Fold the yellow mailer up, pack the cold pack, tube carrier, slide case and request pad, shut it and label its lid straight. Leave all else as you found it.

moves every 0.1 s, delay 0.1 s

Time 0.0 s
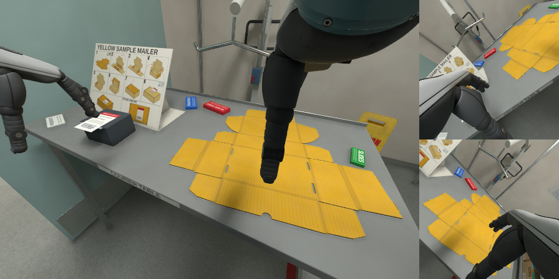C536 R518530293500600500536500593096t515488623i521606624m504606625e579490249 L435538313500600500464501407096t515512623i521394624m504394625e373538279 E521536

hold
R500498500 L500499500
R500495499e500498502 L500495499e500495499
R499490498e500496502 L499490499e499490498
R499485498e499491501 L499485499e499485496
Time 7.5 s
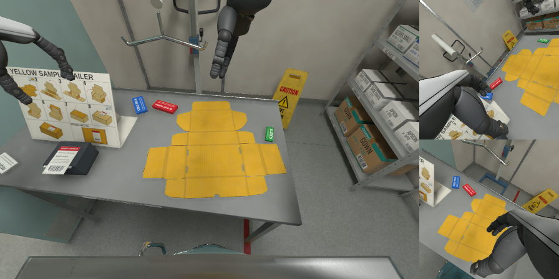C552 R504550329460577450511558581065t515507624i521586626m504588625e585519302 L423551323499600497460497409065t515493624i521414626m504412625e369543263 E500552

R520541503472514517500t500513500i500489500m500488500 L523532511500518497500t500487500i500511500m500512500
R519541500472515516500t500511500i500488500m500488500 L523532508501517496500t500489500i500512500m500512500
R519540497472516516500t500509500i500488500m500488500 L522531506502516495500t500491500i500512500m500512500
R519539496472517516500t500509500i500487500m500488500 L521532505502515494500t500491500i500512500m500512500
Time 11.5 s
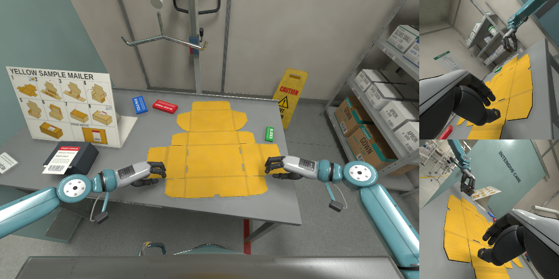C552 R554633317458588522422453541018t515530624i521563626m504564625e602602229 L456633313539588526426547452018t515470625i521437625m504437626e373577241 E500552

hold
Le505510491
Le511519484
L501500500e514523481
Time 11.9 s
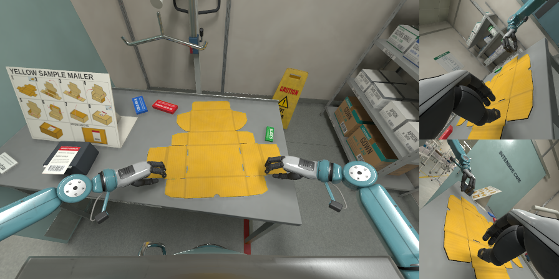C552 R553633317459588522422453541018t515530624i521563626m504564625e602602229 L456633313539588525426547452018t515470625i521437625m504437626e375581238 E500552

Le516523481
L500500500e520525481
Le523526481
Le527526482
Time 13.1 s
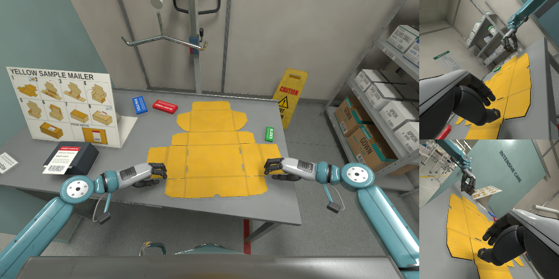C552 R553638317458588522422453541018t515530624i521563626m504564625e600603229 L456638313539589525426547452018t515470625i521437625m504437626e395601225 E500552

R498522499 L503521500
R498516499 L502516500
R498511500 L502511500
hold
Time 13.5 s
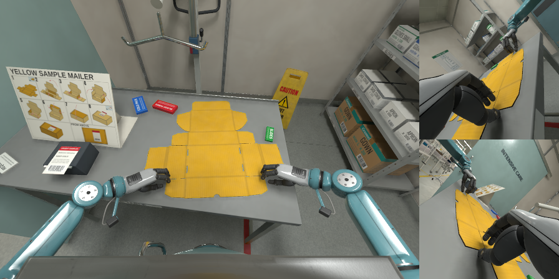C552 R553645317458588522422453541016t515532624i521563626m504564625e597605229 L457645313539588526426547452016t515468624i521437625m504437626e398603225 E500552

L501504500
R500503500
Rt500497501 Lt501504501
Rt500496501 Lt501505501
R496502500t500495501 L504502500500500499500t501506501
R490500500t500494501 L510500501t501507501
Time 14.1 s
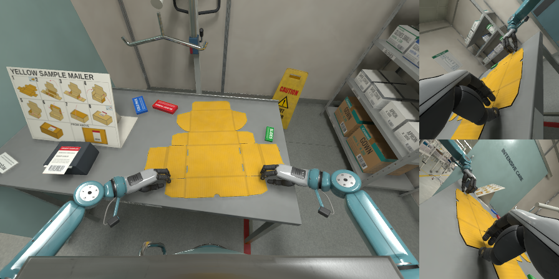C552 R553645317459588522422453541015t515533624i521563626m504564625e597605229 L457645313539588526426547452015t515466624i521437625m504437626e398603225 E500552

R487499500 L514499501t501507501
R488499500t501495501 L512499501t501506501
R491497500t501496501 L509497500
R494494501t503499501 L507493501
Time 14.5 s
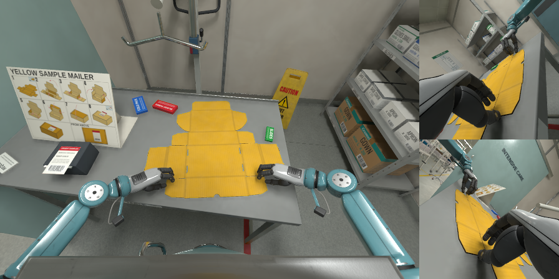C552 R549644317459589522422454541022t513526625i521563626m504564625e596606229 L461644314539588526426547452022t513474625i521437625m504437626e399604226 E500552

R496490501t504503500 L505489501t504498500
R497486500t505506500 L503486500t505494500
R496484499t505509499 L503485499t505492499
R494483499t505511499 L505484500t505490499
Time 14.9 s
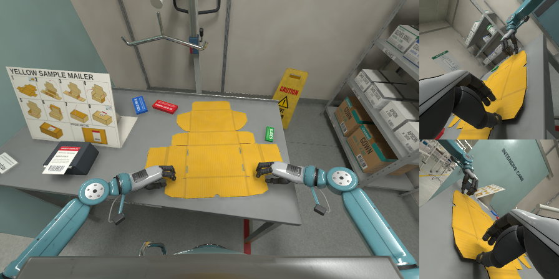C552 R548640317459589522422454541026t513522626i521563626m504564625e598605229 L463639314539588526426547452026t513478625i521437625m504437626e398603226 E500552

R492483499t505512498 L508482500t505489499e502502502
R488482499t505513498 L512481500t505487498
R483484500497500501500t505513497 L517483501496500499500t506487498
R478487502490500501500t506513497 L521487503490501499500t506487497
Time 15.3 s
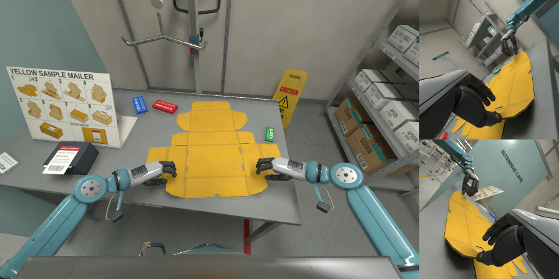C552 R545632317460589522421454541022t514526625i521563626m504564625e599604231 L465632314539589525426546452023t514475625i521437625m504437626e399604228 E500552

R476493504484500501500t506513497 L524493505484500499500t506487497
R475499505481500500500 L524499507481500499500
R476503505482501500500t501502500 L523503507482500499500t502498500
R478505504484501500500t498497502 L522505505484500499500t498503502
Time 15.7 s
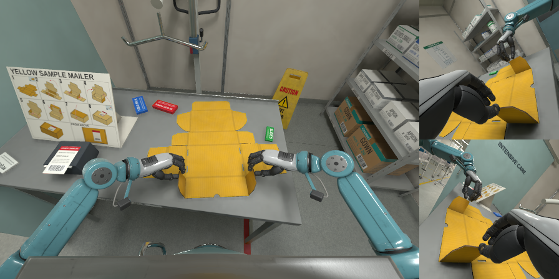C552 R536629317460592502421465551007t521541621i521563626m504564625e597605242 L474628315540592505426535443008t521460621i521437625m504437626e404607240 E500552

R479507501491499499500t496494502 L521507502491501500500t496506502
R478509498501496497500t495492503 L521509499501504502500t495509503
R478510496510494496500t496492502 L522510497509506504500t496508502
R478511496513493496500t497493501 L522512497513507505500t497507501
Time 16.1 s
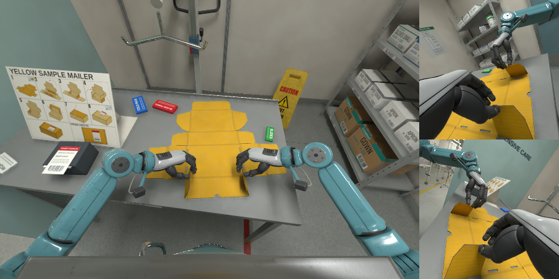C552 R527632317463593494419471550013t517535624i521563626m504564625e593606245 L483631315538592497423530443014t517465624i521437625m504437626e410609245 E500552

R480515496513493496500 L521515498513507506500t498505501
R482518497513493495500t499496500 L519518499512507506500t499504500
R485521497513493494500t499498500 L516520499512507506500t499502500
R488524498512493494500e490505495 L512523499512508507500
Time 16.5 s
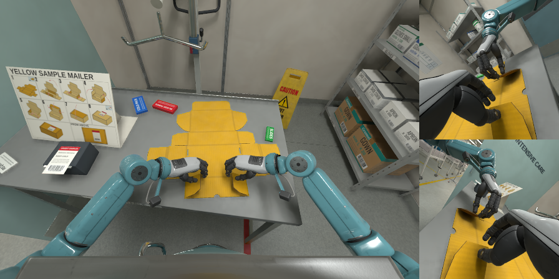C552 R519638316469595508412468536019t515529624i521563626m504564625e589608244 L492638315530595510415532457020t515472625i521437625m504437626e414610245 E500552

R494512498511493494500 L506512498511508507500
R502488499511493493500 L498488498510508508500t500499500e497498502
R511476500511492492500t500500501 L489475499510507509500
R519472499511492492500 L481472498511507509500
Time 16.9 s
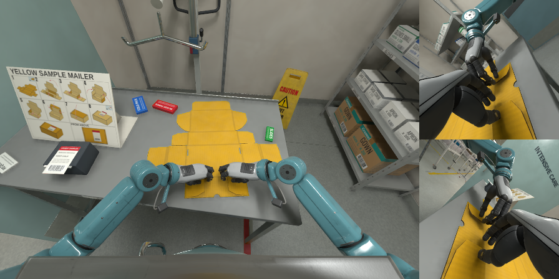C552 R518639316477595521406473521019t514529624i521563626m504564625e591608244 L492639315521595523408527472020t514471624i521437625m504437626e413610246 E500552

R526479499511492492500t501506500i500494500m500495500 L474480497510508509500t501494500i500505500m500506500
R531489499511493492500t501507499 L468489497510508509500
R529497500511493491500t501507499i500494499m500495500 L470498498510508509500t501494500i500505500m500506500
R521504499511493491500t501506500i500494500m500495500 L480504497510508509500t500495500i500505500m500506500
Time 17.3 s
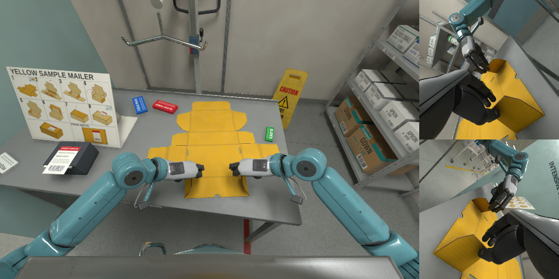C552 R529632316486593535402482507010t515534624i521558626m504559625e602602243 L481632314512593536403518487010t515466625i521441625m504442626e401604246 E500552

R511506499508494494500t500504500i500495500m500495500 L489506498508506507500t500495500i500505500m500506500
R505506499504497497500t500504500i500495500m500495500 L496505500t500495500i500505500m500506500
R502504500t500505500i500496500m500495500 L499504500t500498500i500506500m500501499
Rt501506498i500496498m500499499 Lt501489496i499506497m500504497
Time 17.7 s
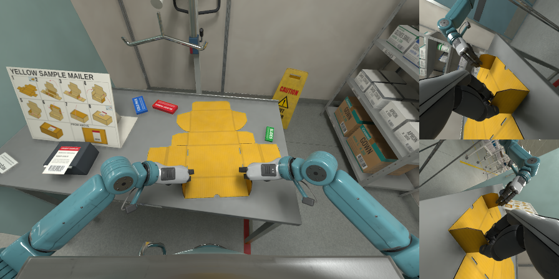C552 R534634316490590543401490498001t515538625i521553626m504554626e604600242 L476633314508590543401511495001t515462625i521446626m504447626e398603245 E500552

Rt502517493i499489495m500496497 Lt503479491i499512494m500508496
Rt504527487i498483491m500493495 Lt504471485i499516490m501511494
Rt504528486i498481490m501491495 L500500500t504473487
Ri497480491 Lt504473487i500517492m501512494
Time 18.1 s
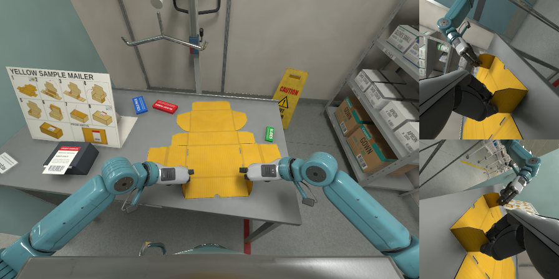C552 R534634316490590543401490499000t515541624i522552625m504554625e604600241 L476634314507590543401511495000t514460624i518448624m505447625e398603245 E500552

Rt504527487
R499500501498500500500i498480490 L500500501499500500500
R499500505492500500500 L500500505493500500500
R500500509486500500500e491502525 L500499509486500500500
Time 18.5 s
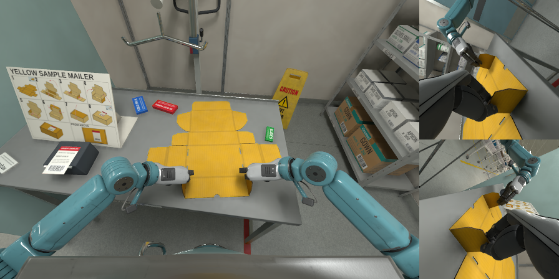C552 R534634316490591541401490499000t515541624i521552626m505554625e603600244 L476634314508591542401511495000t514460624i517448624m505448625e399603247 E500552

R500500512482500499500e488501531 L499499512482500500500
R500500512481500499500 L499500513481500499500
R500501513481500499500 L499501513481500499500
R499502513482500499500 L499502513481500500500
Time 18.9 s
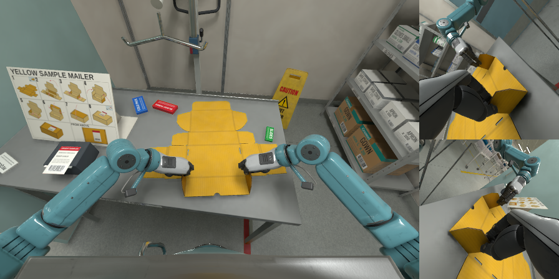C552 R534633320491598517400490501000t514541624i520552625m505554624e599600258 L476633318509598518401510492000t514460624i517448624m505448625e402601260 E500552

R499503514482500499500 L500503514482500500500
R500504515483500499500 L500504516483500500500
R500506517486500499500 L499506517486499500500
R500507518489500500500 L499508518489499500500
